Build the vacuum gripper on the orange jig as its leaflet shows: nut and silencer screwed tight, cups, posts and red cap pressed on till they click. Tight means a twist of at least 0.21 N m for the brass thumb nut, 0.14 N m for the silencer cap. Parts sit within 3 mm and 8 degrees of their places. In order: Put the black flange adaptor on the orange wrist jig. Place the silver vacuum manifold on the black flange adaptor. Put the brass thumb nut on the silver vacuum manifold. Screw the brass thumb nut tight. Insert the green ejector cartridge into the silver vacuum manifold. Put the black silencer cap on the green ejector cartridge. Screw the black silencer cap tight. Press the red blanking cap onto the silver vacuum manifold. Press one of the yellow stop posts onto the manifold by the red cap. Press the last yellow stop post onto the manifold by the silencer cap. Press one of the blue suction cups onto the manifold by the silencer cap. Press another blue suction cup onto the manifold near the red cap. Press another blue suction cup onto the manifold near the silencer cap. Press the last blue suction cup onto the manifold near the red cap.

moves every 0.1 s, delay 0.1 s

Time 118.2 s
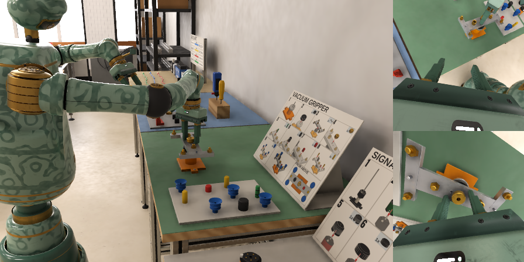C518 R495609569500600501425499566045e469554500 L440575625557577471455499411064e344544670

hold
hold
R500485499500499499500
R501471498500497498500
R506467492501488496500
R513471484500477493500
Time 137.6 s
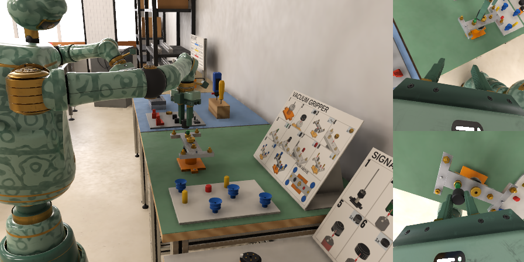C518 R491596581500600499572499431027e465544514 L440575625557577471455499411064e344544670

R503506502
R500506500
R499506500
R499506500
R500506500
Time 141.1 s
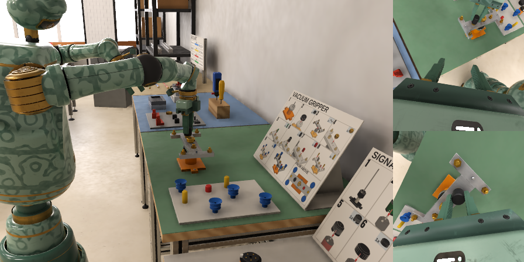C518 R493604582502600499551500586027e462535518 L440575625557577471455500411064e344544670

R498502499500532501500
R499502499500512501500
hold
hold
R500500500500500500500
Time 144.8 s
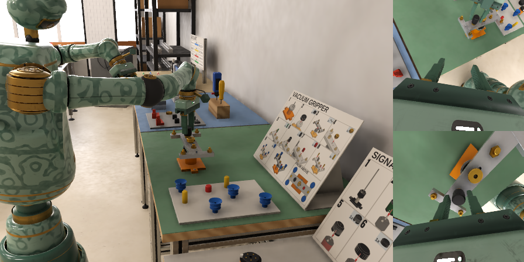C518 R493604582503600500471501404039e463551515 L440575625557577471455499411064e344544670

R499500500500448500500
R500500500500449499500
R500499500500449499500
R500499499500448499500
R500500500500448500500
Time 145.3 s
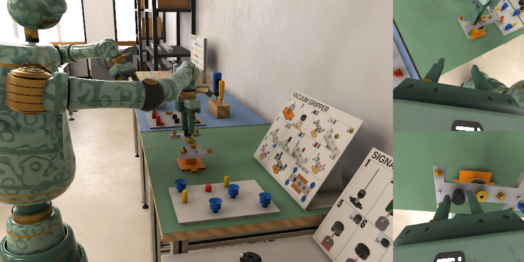C518 R493604582502600500564499423039e462555516 L440575625557577471455499411064e344544670

R500500500500448500500
R499500500500463500500e500500500
R499499500500483499500
hold
hold
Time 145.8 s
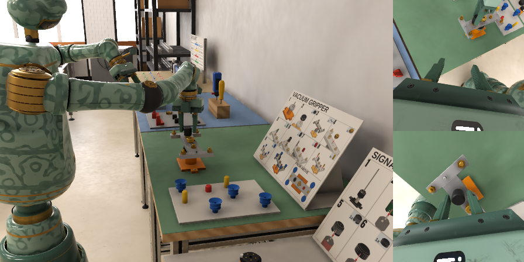C518 R493604582501600500597499477039e462555517 L440575625557577471455499411064e344544670

R500500499500501500461
hold
hold
hold
hold
R500500499500514500500
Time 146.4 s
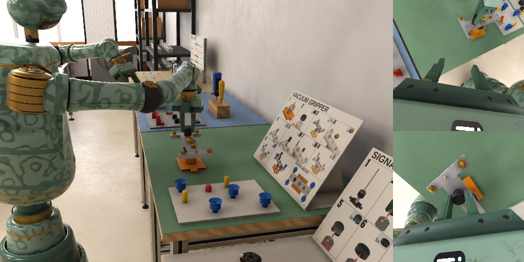C518 R493604582501600500597499476028e462555516 L440575625557577471455499411064e344544670

R500500499500535501500
R500500500500548501500
R500500500500551501500
R500500500500551501500
R500500500500552501500
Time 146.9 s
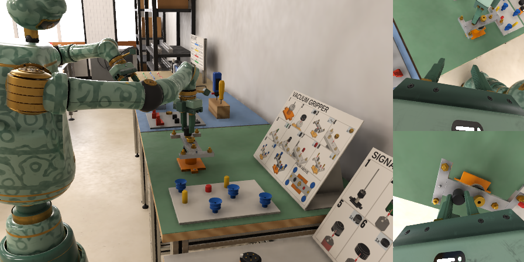C518 R493604582502600500564499423028e462554516 L440575625557577471455499411064e344544670

R500500500501552502500
R499500500501551501500
R499500500501551501500e502492498
R499500500501552501500
R499500500501552501500
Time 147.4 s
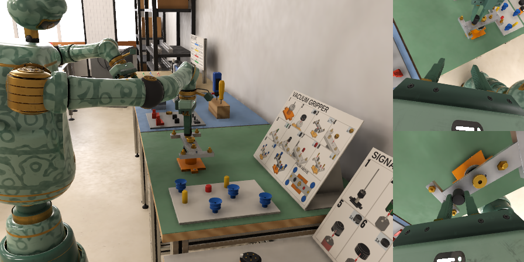C518 R493604582502600500463500407028e463550516 L440575625557577471455499411064e344544670

R499500500501551501500
R499500500501552501500
R499500500501552501500
R499500500500551501500e500491499
R499500500500551501500
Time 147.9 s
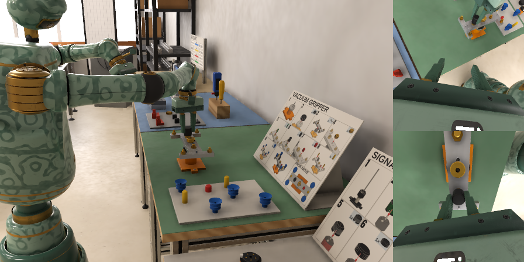C518 R493604582502600500404502470028e463548516 L440575625557577471455499411064e344544670

R499500500500551501500
R499500500500552501500
R499500500501552501500
R499500500501552501500
R499500500501552501500e500490502
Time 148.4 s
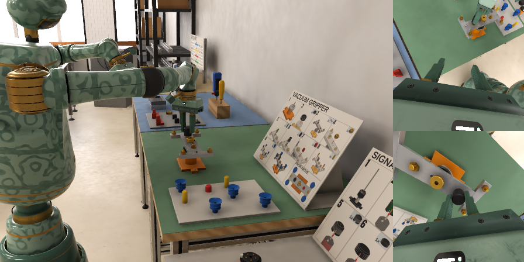C518 R493604582502600500422502562028e463543516 L440575625557577471455499411064e344544670

R499500500501552502500
R499500500501551502500
R499501500501551501500
R499501500501552501500
R499501500501552501500
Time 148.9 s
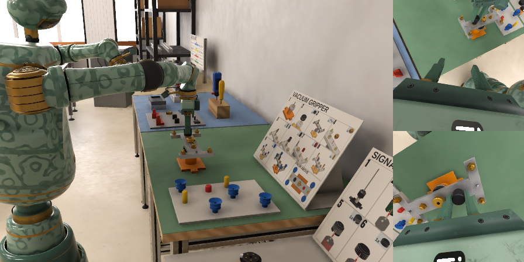C518 R493604582502600499518500598028e462538517 L440575625557577471455499411064e344544670

R499501500501552501500
R499501500500551501500e497491503
R499501500500538500500
R499501500500517500500
hold
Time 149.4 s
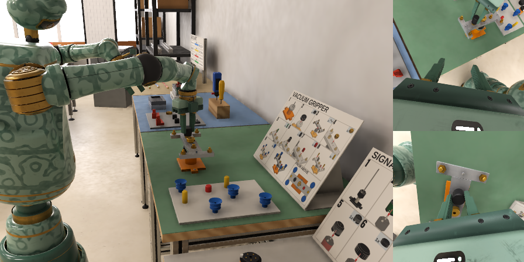C518 R493604582501600500585499552028e462535518 L440575625557577471455499411064e344544670

hold
R500499500500500500500
hold
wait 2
R499500500500500500515
R499500500500499500511
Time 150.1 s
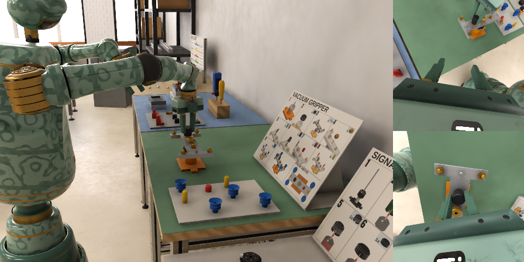C518 R493604582501600500586499551028e461535519 L440575625557577471455499411064e344544670

hold
hold
R499500499501498500500
R499500499501480500500
R500499499500460500500
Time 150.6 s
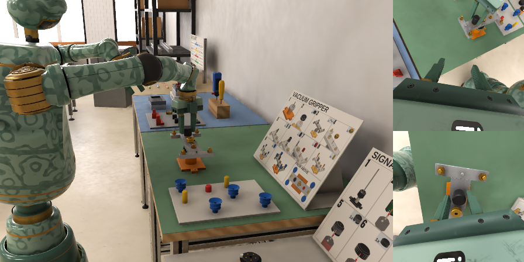C518 R492604582501600500583499556039e462535518 L440575625557577471455499411064e344544670

R500500500500451499500
R500500500500449499500
R500499499500448500500
R500499499500448500500e501507500
R500500500500448499500
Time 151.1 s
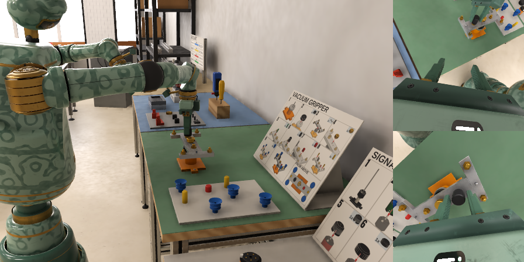C518 R493604582501600500504500600039e463540517 L440575625557577471455499411064e344544670

R500500500500448499500
R500500499500448499500
R500500499500449500500e500505500
R500499500500449500500
R500499500500448499500
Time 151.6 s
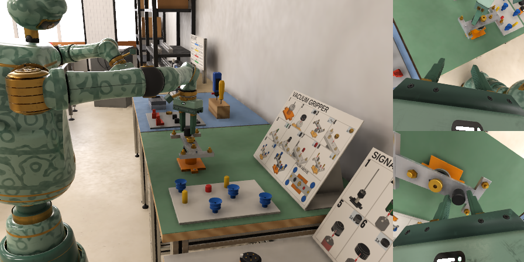C518 R493604582501600499419501558039e463544516 L440575625557577471455499411064e344544670

R499500500500449499500
R500499500500449500500
R500500500500448500500
R500500500500448499500
R499500499500448499500e500504498
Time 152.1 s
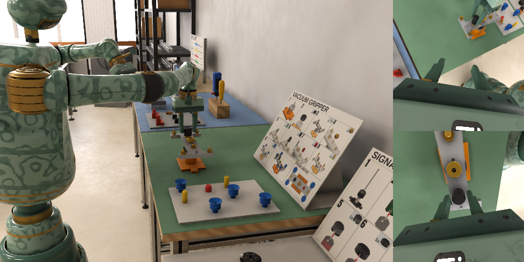C518 R493604582501600499407501465039e463548517 L440575625557577471455499411064e344544670

R499499499500449499500
R500499499500449499500
R500500500500449500500
R500500500500449500500
R500500500501448499500
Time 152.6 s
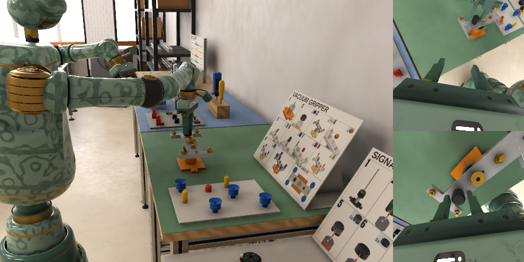C518 R493604582501600499486499401039e462552516 L440575625557577471455499411064e344544670

R500499500501448499500
R500499500500449499500e500502500
R499500500500449499500
R500499500500448500500
R500499499500448500500
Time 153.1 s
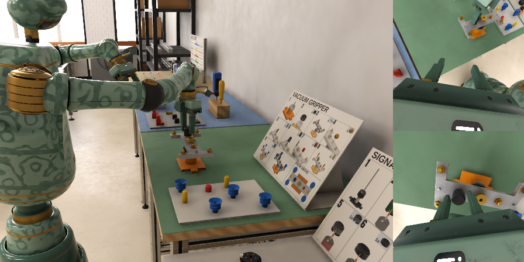C518 R493604582502600500568499427039e462554516 L440575625557577471455499411064e344544670

R500499499500451499500
R499500500500468499500
R499500500500488500500
hold
hold
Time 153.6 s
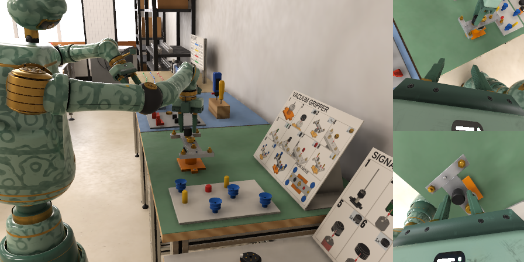C518 R493604582501600500597499477039e462556517 L440575625557577471455499411064e344544670

R500499500500500500461
hold
hold
R500500499
R500500499500503500500
R500500499500520500500
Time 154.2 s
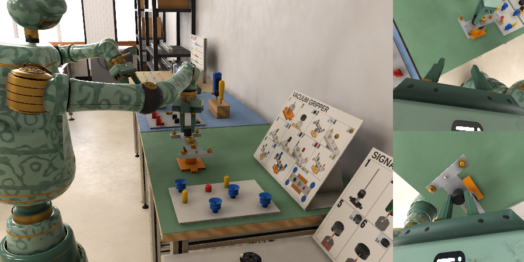C518 R493604582501600500597499476027e462556517 L440575625557577471455499411064e344544670

R500500499500540500500
R500500500500549500500
R500500500500552500500e502492499
R500500500500552501500
R500500499500552501500
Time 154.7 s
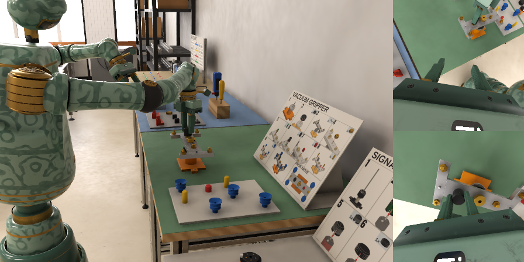C518 R493604582502600500551499414027e462553516 L440575625557577471455499411064e344544670

R500500500500552501500
R500500500500552501500
R499500500501551501500
R499500500501551501500
R499500500500552501500e500493500
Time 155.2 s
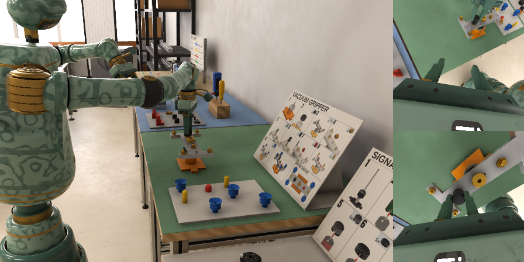C518 R493604582502600499467500406027e463551516 L440575625557577471455499411064e344544670

R499500500501552501500
R499500500501552501500
R499500500500551501500
R499501500500551501500e500491501
R499501500500552501500
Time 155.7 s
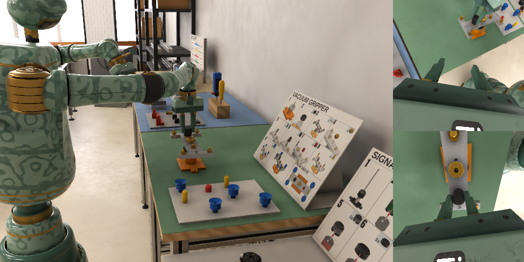C518 R493604582502600499401502485027e463546516 L440575625557577471455499411064e344544670

R499501500500552501500
R499501500501552501500
R499501500501552501500
R499501500501551501500
R499501500501551501500
